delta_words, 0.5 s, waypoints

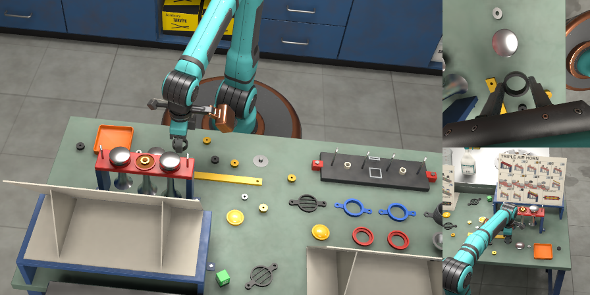R -55 1303 1103, 0 100 0, 9 0 100, 47. Camera 1374, 4 77 64, 100 -5 0

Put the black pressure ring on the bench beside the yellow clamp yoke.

R right 3 down 53 away 5 tipaway 0 close 6
